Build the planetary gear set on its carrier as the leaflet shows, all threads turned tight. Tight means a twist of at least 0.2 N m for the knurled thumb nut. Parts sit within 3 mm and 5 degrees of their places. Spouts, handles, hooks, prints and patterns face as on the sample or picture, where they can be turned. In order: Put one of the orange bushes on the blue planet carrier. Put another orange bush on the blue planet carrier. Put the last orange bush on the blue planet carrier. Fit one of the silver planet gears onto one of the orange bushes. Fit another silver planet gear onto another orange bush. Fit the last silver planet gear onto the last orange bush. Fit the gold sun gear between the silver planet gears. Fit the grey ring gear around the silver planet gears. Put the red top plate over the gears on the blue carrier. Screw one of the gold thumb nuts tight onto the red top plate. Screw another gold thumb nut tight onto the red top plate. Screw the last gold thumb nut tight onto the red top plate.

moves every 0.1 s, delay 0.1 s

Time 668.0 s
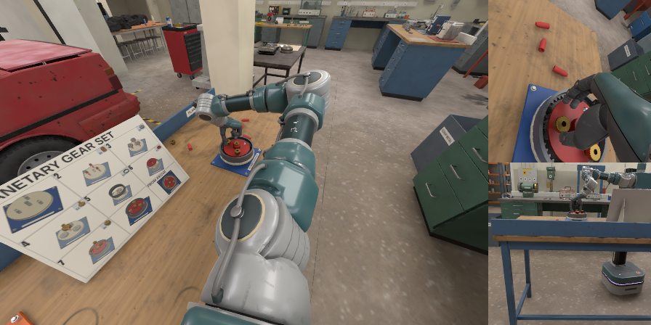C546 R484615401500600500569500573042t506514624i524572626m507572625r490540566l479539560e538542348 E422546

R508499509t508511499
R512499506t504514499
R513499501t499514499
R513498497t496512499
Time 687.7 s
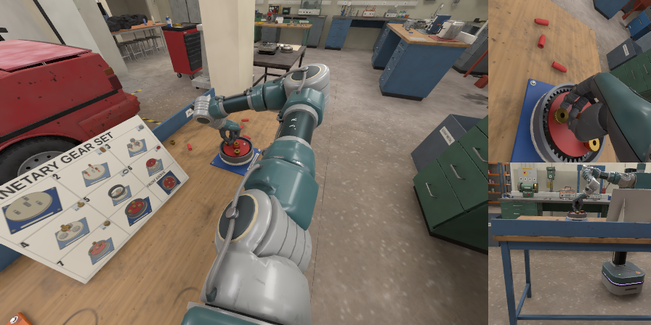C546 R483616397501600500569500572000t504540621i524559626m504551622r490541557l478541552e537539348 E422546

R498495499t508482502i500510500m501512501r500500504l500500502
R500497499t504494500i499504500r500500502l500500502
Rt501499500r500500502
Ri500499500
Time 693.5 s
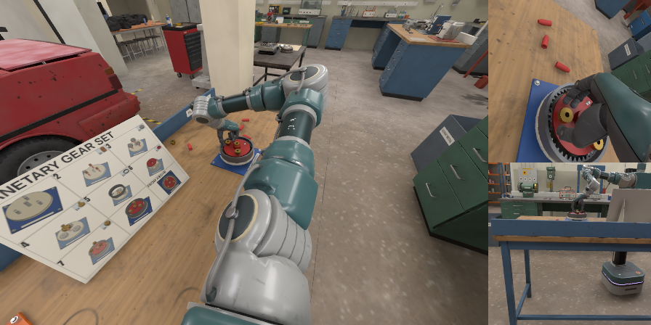C546 R481616397500600500569500572035t514521624i524571625m507572625r490540563l479539557e537540348 E422546

R501493499t501499500i500502500m500502500r500500502
R500485498r500500502
R496479499500498500500t500498500i500502500l500500501e501503500
R488478502500495500500
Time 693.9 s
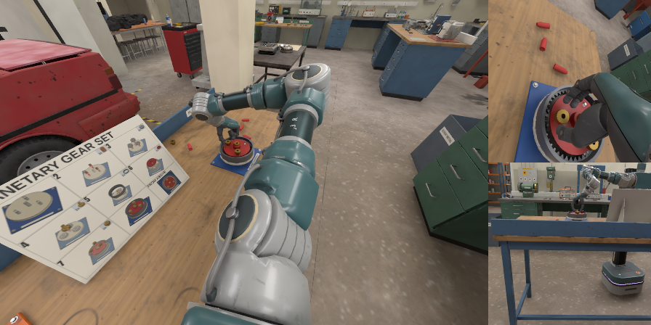C546 R481612397500600500569500573037t515521624i524573625m507573626r490540565l478539559e538539347 E422546

R476486507500491500500t500499500i500501500
R463498512501486500500
R455507515501483500500
R453509514500482500500
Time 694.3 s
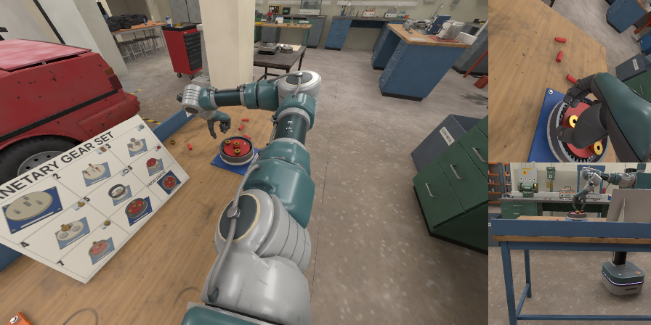C546 R472608401500600500559500581039t515520624i524574625m507573626r490540566l478539560e534543350 E422546

R453508513500482500500
R453507512501482500500
R452506512501482501500
R452504512501482501500
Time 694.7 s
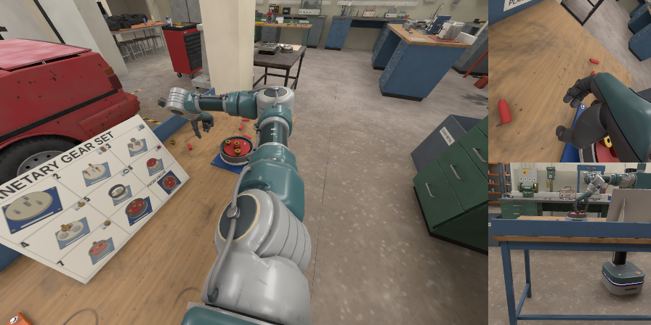C546 R449612407501600500533500595039t515520624i524574625m507573626r490540566l478539560e521553354 E422546

R453503512501483501500
R454502513501482501500
R455501513501482501500e463515499
R455499513501482500500
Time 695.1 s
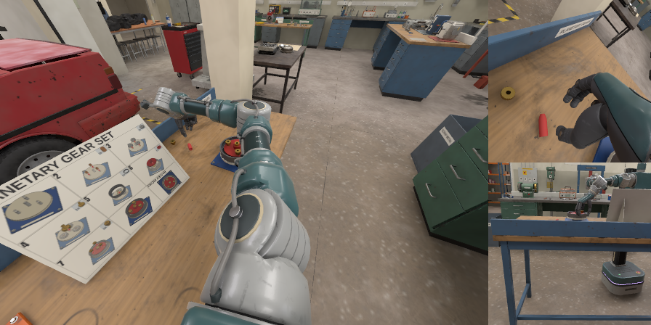C546 R431613412500600500510500599039t515520624i524574625m507573626r490540566l478539560e507563354 E422546

R459500512501483500500
R466506510501486501500
R478510507501491501500
R490514503501496501500
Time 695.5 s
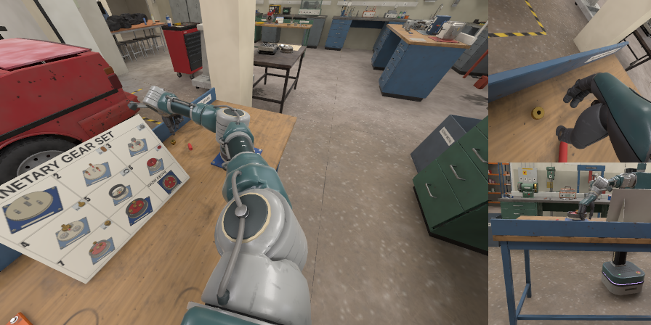C546 R412615418501600500485500599039t515520624i524574625m507573626r490540566l478539560e492567352 E422546

R498512500
R501506499
hold
hold
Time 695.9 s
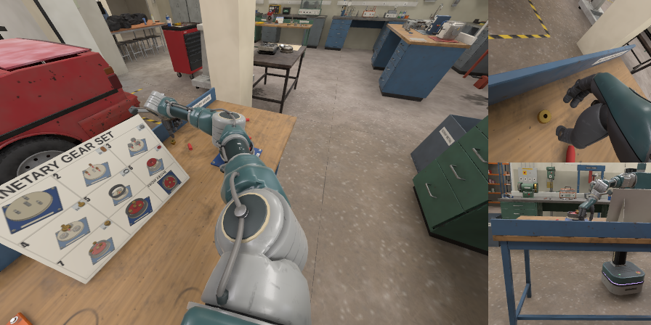C546 R411620418500600500483500599039t515520624i524574625m507573626r490540566l478539560e489569351 E422546

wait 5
R497506497
R492515496
R490521495
R493521496t500503500i500497500m500496500
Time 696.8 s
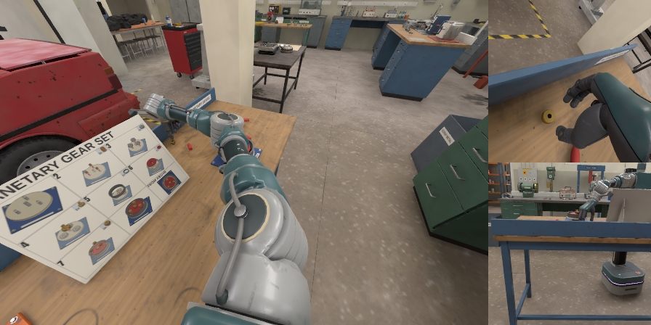C546 R409623418500600500483500598039t515520624i524574625m507573626r490540566l478539560e487571351 E422546

R497519497t500505500i500495500m500494500
R499515498i500495500m500494500
R501509498t500504500i500495500m500494500
Rt500504500i500495500m500494500
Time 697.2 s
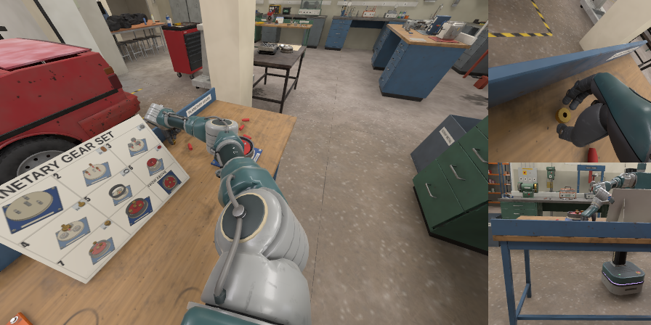C546 R407631417500600500483500598030t515524624i524569625m507568626r490540566l478539560e484574349 E422546

Rt500504500i500495500m500494500
Rt500504500i500495500m500494499
Rt500499500i500495500m499499499
Rt500502500i500499500m499498499
